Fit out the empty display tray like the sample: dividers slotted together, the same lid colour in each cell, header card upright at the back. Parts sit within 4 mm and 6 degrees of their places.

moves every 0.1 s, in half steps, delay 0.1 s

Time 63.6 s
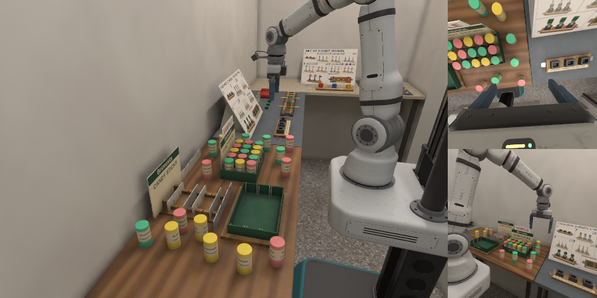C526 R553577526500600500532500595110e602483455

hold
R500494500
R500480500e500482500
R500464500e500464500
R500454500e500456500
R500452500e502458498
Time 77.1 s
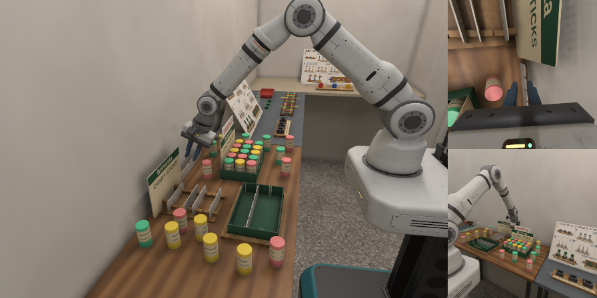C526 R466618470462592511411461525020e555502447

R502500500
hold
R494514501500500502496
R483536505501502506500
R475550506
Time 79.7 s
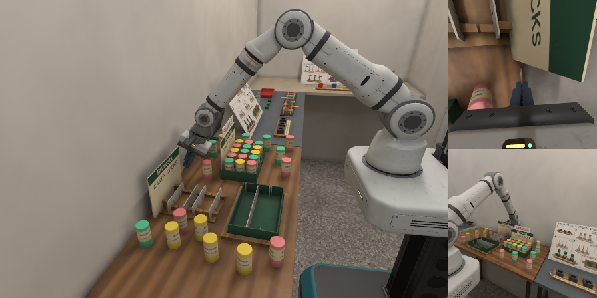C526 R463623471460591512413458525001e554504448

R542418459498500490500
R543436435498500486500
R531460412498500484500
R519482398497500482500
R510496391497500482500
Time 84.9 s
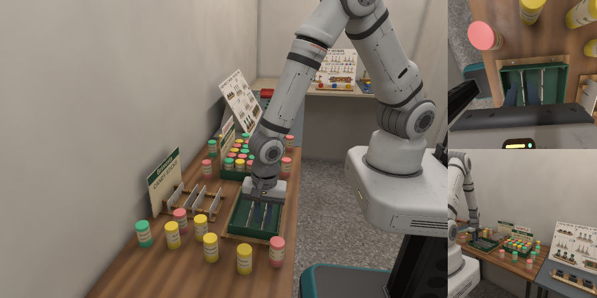C526 R525628393500600500404500527019e569490408

R449450540
R432466555
R423484562
R419494565
R421500565
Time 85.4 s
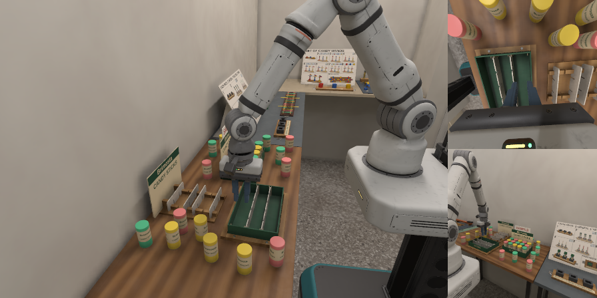C526 R509618407500600499404501527019e569488417

R426502560
R437504550
R453504538
R471502525
R487500510
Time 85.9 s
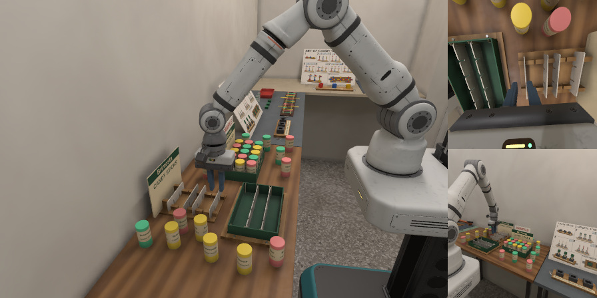C526 R492619421501600499404501527019e558496425

hold
hold
hold
hold
R500536502
R501570504500502500500
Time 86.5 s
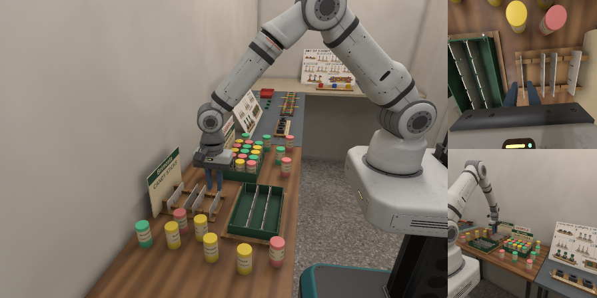C526 R491619421500600500404500527019e558496425

R500566502
R500540500
R502520500500500502500
R502512500500500502480
R500506500
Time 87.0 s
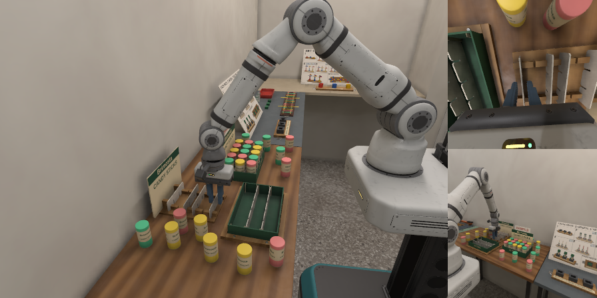C526 R491632421500600500404500527019e552503425

hold
hold
R500496500
R500480500
R502462500500502500500
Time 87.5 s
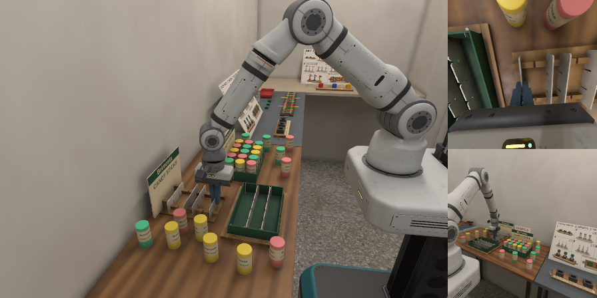C526 R491632421500600500404500527001e552504425

R511442492500516500500
R522430483500532498500
R530438473500546500500
R538456468500554500500
R539472466500558498500
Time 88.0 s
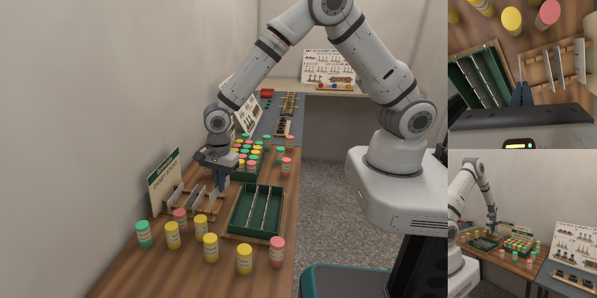C526 R498616416499600500418499557001e563492423

R538480468500560498500
R538488468500560500500
R540494468500558500500
R541498465500558498500
R540500468500560498500
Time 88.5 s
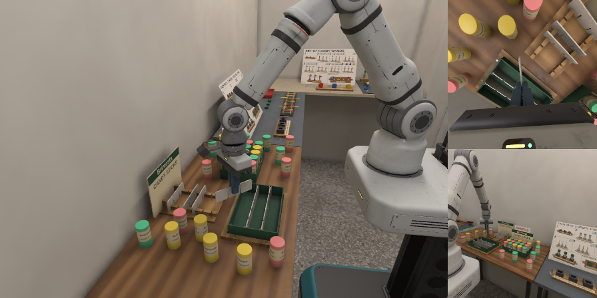C526 R507613408500600500455500589001e569487419

R538506468500560500500
R538514468500560500500
R538524468500556500500
R534532471498552500500
R527530478498542500500
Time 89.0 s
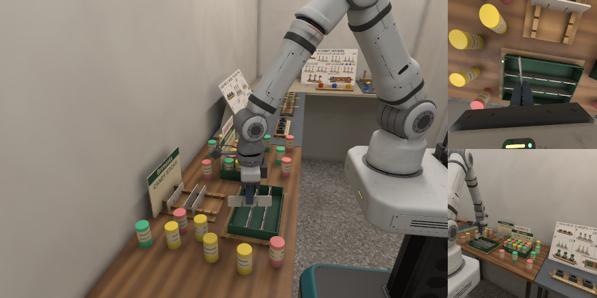C526 R518618398500600500513500599001e572486413

R520524485500528500500
R511512492500514500500
hold
hold
R498508500
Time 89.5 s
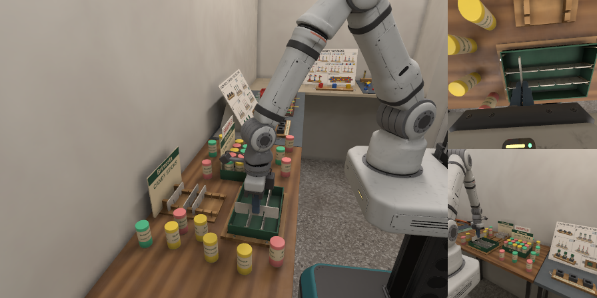C526 R521622396500600500527500596001e572487412

R498518500
R500524502
R502528502
R502534500
R500536498500502500500
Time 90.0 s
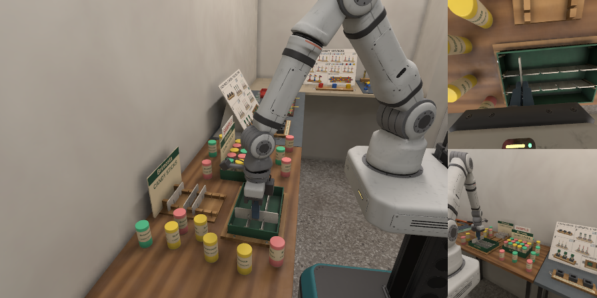C526 R521627396500600500526500596001e568490411

R500532500
R502526500
R502516500
hold
hold
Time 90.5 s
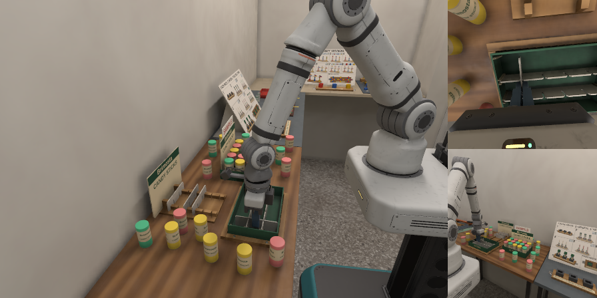C526 R521634396500600500527500596001e564494409

hold
R500502500500500500518
hold
hold
hold
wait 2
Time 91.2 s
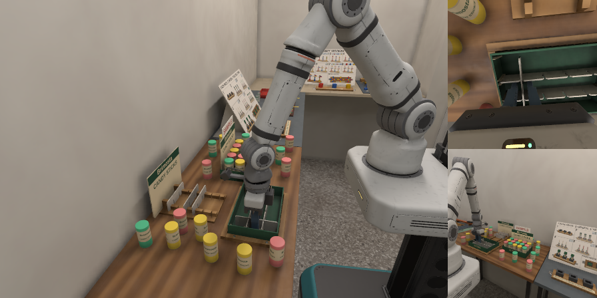C526 R521634396500600500527500596019e563494409

R500488500
R500470500
R500448500
R500428500
R489428508500510500500
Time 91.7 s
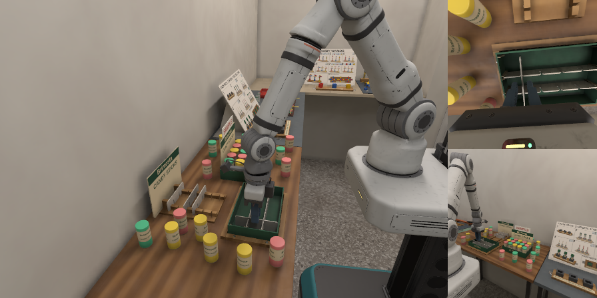C526 R521626396500600500527500596019e567490410

R471448521500530500500
R456474529500546498500
R446492533500554498500
R445502535500558500500
R445504537500558500500
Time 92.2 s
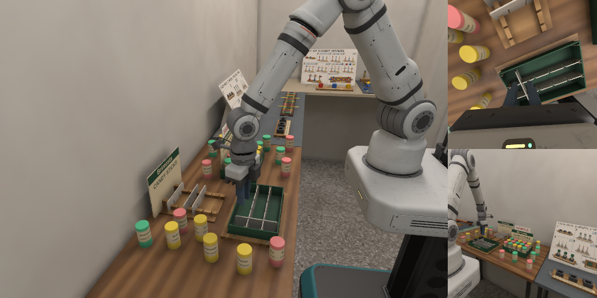C526 R509617404500600500564500577019e569488417

R445502537500558500500
R445502537502558500500
R445504537502558502500
R445504537500558502500
R445502537500556500500
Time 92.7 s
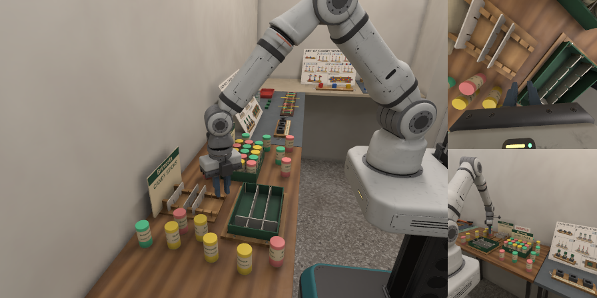C526 R494618414500600500595500532019e560495422

R445502537500556500500
R447504534500556502500
R450504532500554502500
R458502527500544500500
R467502521500534500500
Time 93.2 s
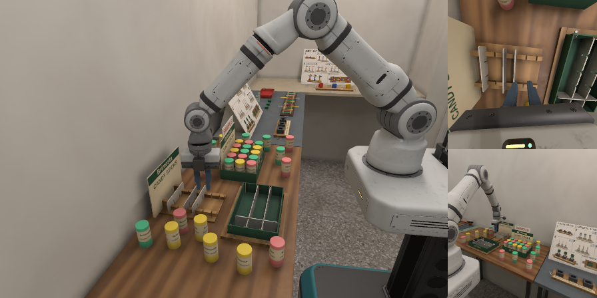C526 R480618423500600500598500483019e553502426

R480502513500522500500
hold
hold
hold
R501536504502500502500
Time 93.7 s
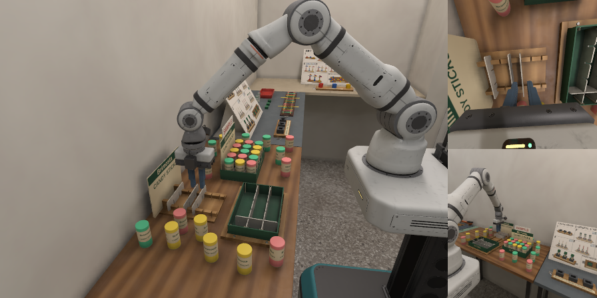C526 R478619425500600499596499473019e551504427

R501568506
R501564504
R500538502
R502520500
R500514500500500500480
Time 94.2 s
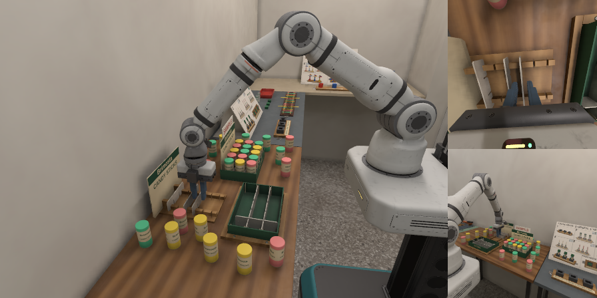C526 R478631426500600500596500473019e547510427

hold
hold
hold
hold
hold
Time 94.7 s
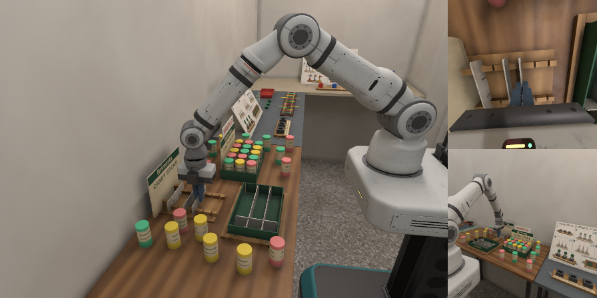C526 R478632426500600500596500473002e546511427

R500498500
R500482500
R502460500500498500500
R515436494500486500500
R530424487500472500500
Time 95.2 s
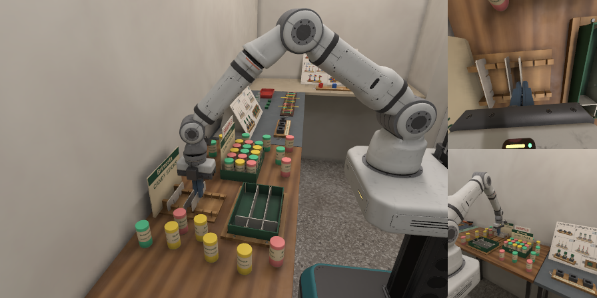C526 R478627425500600500597500475001e548509427

R546432481500456500500
R557448477500444498500
R561472474500440498500
R561490474500440500500
R561498474500440500500
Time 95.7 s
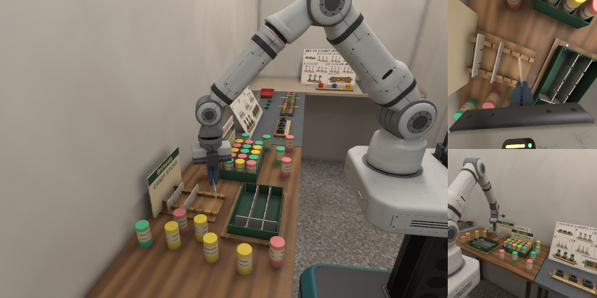C526 R492613420500600500598500521001e561494425

R561498474500440498500
R561500476500440498500
R561500476500440498500
R561500474500440500500
R559504475500442500500
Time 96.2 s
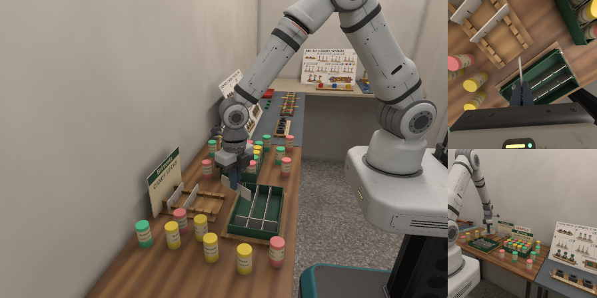C526 R509613413500600500571500571001e570487422

R557522477500444498500
R554538480500448498500
R542538481500458500500
R530526487500470500500
R517514493498484500500
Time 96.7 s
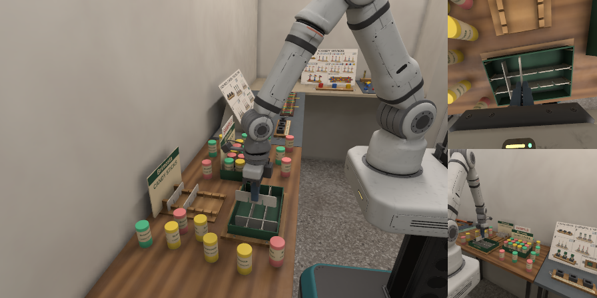C526 R522620407500600500531500595001e573485418

hold
hold
hold
R500506502
R498516502
R500524500
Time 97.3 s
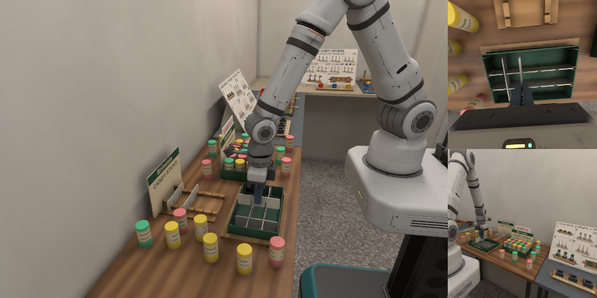C526 R523622407500600500527501596001e572485417

R500528498
R502532500
R500536500
R502534500
R500526500
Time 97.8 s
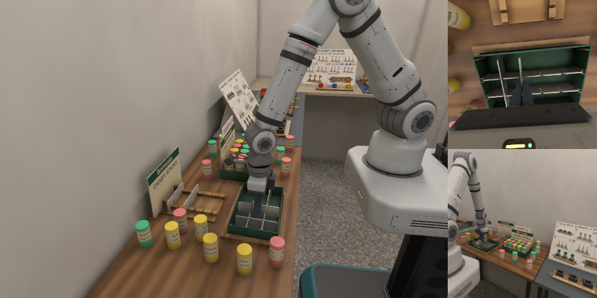C526 R523631407500600500527501596001e565491416

R502514500
R500504500
hold
hold
R500502500502500500518
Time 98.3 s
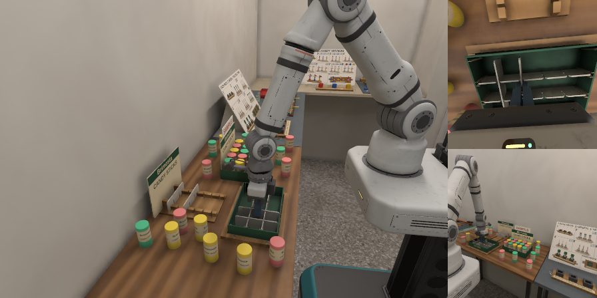C526 R524634406500600500527501596001e564492415

hold
hold
hold
hold
hold
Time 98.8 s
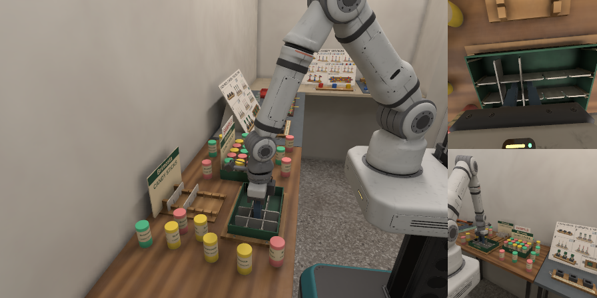C526 R524634406500600500527500596019e564492415

R500490502
R500472500
R500448500
R500426500
R487428506500510498500
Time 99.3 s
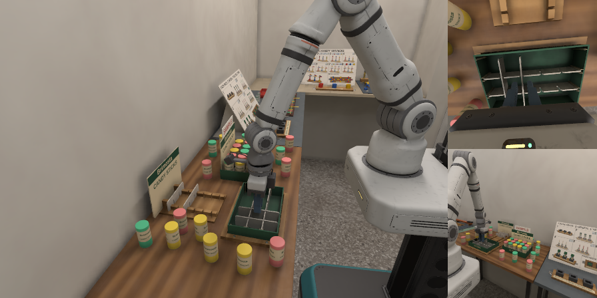C526 R523624407499600500527500596019e571486417

R466450513500530498500
R444476521500546500500
R435492524500554500500
R433500524500558500500
R433504524500558500500
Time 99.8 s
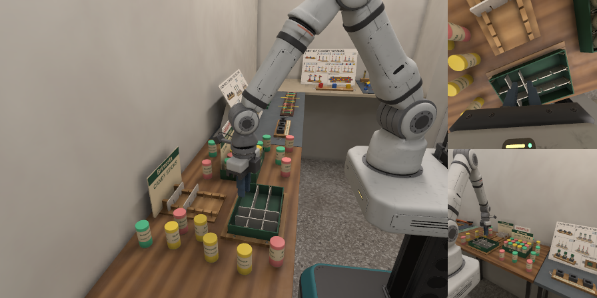C526 R511616411500600500559500581019e571486420

R433504524500558500500
R433504524500558502500
R433502526500558502500
R431502527500558500500
R431502527500558500500
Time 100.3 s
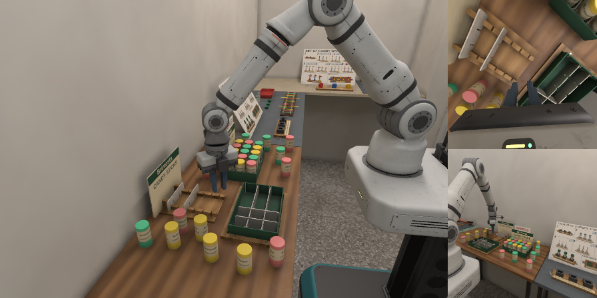C526 R493617418500600500593500537019e561494423

R433504524500558502500
R437504524500556502500
R439504524500552500500
R446502518500544500500
R460502514500534502500
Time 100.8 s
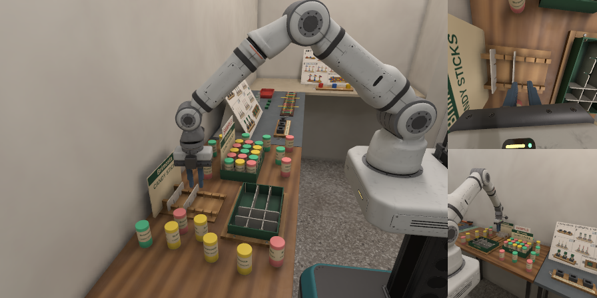C526 R475618425501600500599499486019e551504427

R477500510500522502500
hold
R498500500
hold
hold
R503514504
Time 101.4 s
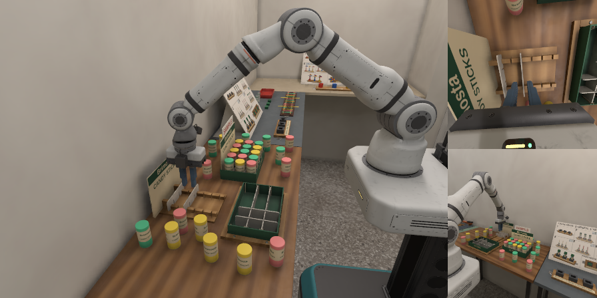C526 R471619427500600500596500473019e548508428

R503530506
R503540508
R503538508500502500500
R503530506
R502526502
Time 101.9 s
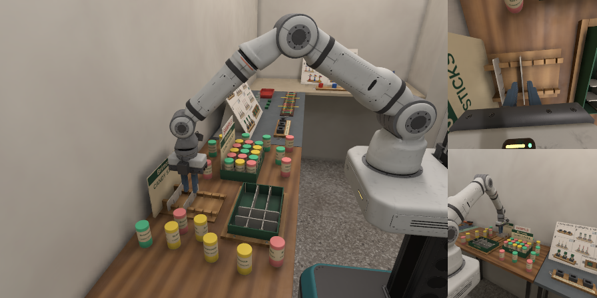C526 R471626428500600500596500473019e546512429

R500526500
R500526500
R500520500
R500514500500500500480
R500506500
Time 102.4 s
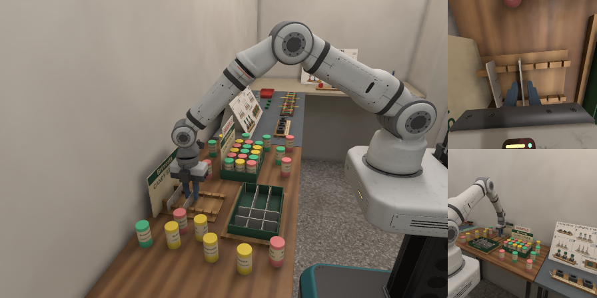C526 R472633428500600500596500472019e543516429

hold
hold
R500496500
R500478500
R502456500500498500500
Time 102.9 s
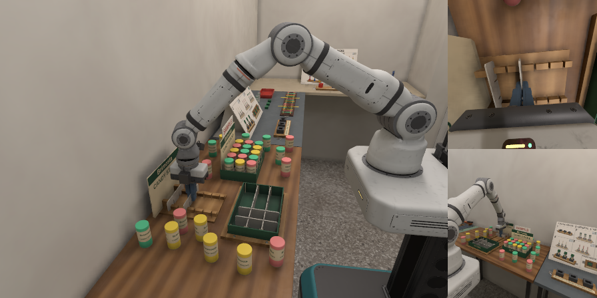C526 R471634428500600500596500472002e543516429

R510430498500492500500
R519418495500484500500
R543428491500466500500
R565448486502446500500
R575470485502438500500
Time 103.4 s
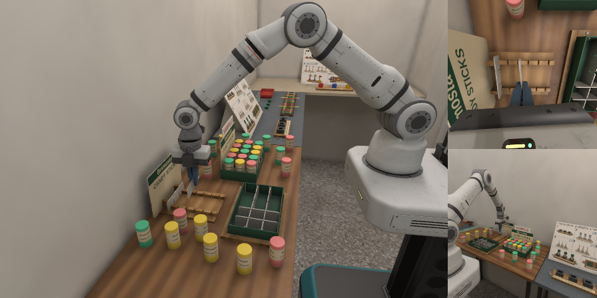C526 R476617427499600500599500486002e552504428

R578488484500438498500
R576498484500438498500
R575498485500438498500
R576496484500436498500
R576498484500436500500
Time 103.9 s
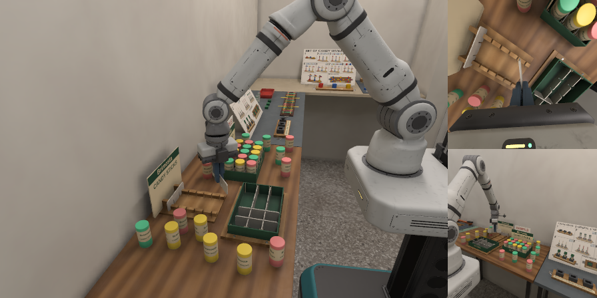C526 R497613423500600500590500544002e564491426

R576498484500438500500
R576502484500438498500
R573520485500440498500
R567538488500444500500
R553538490500456500500
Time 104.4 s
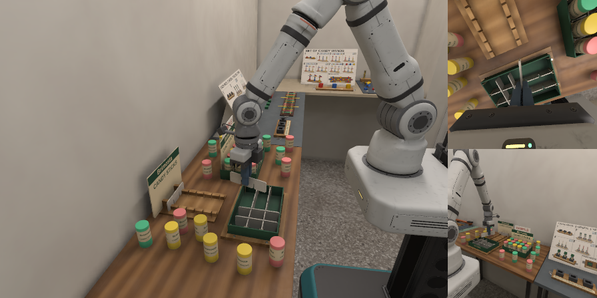C526 R519616418500600500545500589002e575483424

R539530492500468498500
R521516495500484498500
R506506499500496500500
hold
hold
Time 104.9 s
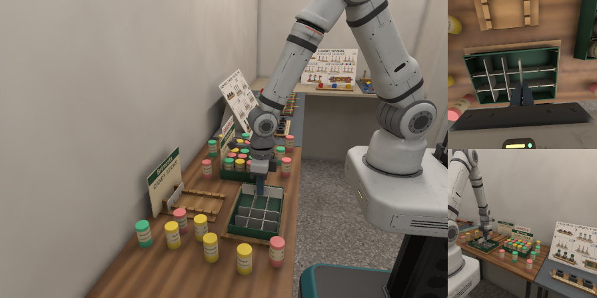C526 R526621417500600500527500596002e574483423

R496508501
R494518501
R496526501
R500528500
R502532500
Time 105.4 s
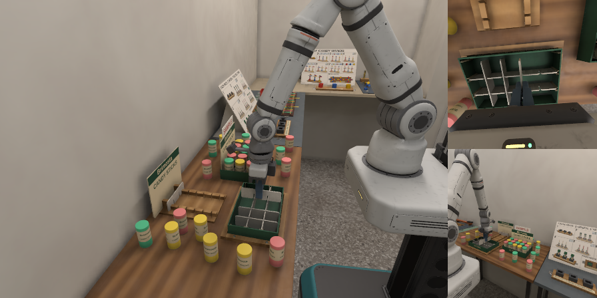C526 R526626417500600500527500596002e571486422

R502536500
R500534500
R500526500
R502514500
hold
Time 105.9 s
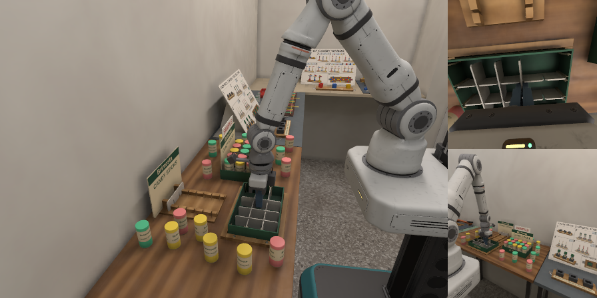C526 R526634417500600500527500596002e564491421

R500500500
hold
R500500500500500500518
hold
hold
R500498500
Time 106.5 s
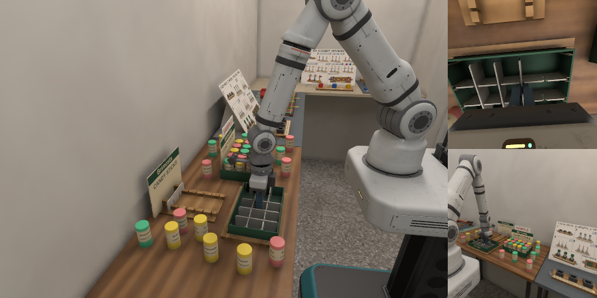C526 R526634417500600500527500596009e564491421

hold
hold
R500496500
R500480500
R500460500
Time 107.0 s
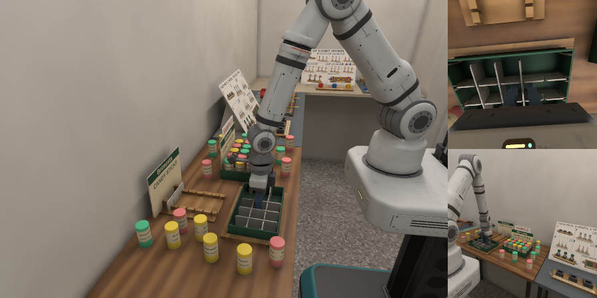C526 R526633417500600500527500596020e564491421

R500436500
R496422501500496500500
R473436506504478499500
R447460512510460498500
R428484517514450498500
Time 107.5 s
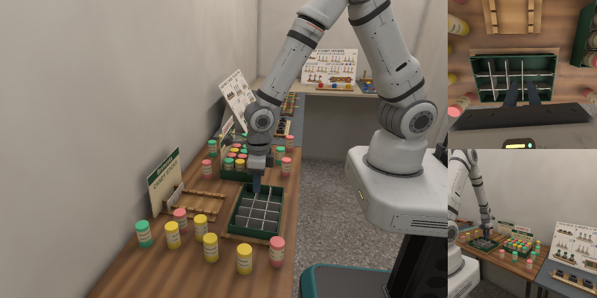C526 R522617418500600502516498599020e575483423

R422498518514444500500
R420502518514442502500
R418502517515442504500
R418500517513442506500
R418500517513442506500
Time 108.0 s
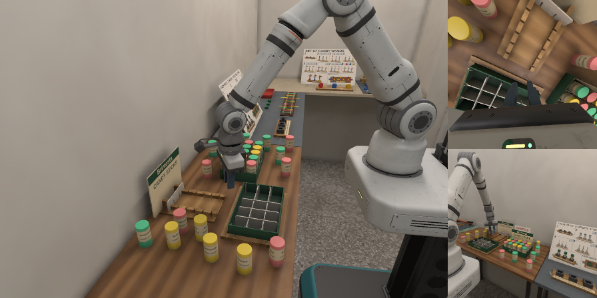C526 R500616423495599514464485592020e567489422

R418500517513442508500
R415502515512442510500
R415504513510442513500
R417506513508444513500
R421510512506446513500
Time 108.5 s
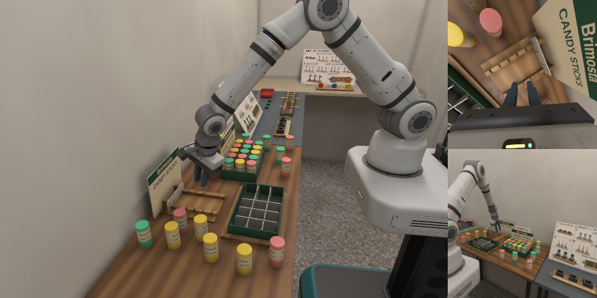C526 R477617427478596517424472558020e558496423

R427512511506450513500
R442512507504460512500
R458510504501472508500
R478506503501486504500
hold
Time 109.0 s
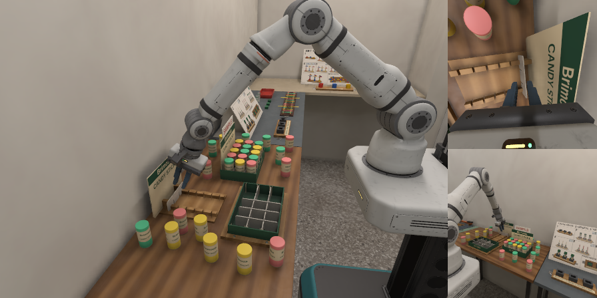C526 R462620429465593510411463526020e552503426

hold
hold
R491524505501500504500
R481548509501500508500
R481550509
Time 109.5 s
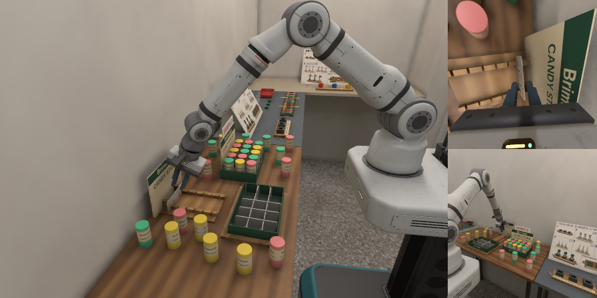C526 R460623430462592510411461525020e551505426

R487532506
R492518503
R496512501
R498506500
hold
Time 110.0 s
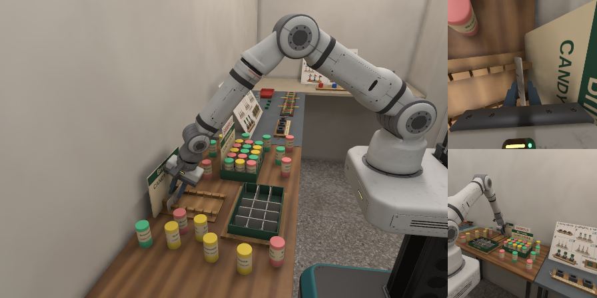C526 R457631431461591511412460525020e546512427

hold
R500498500500500500480
hold
hold
hold
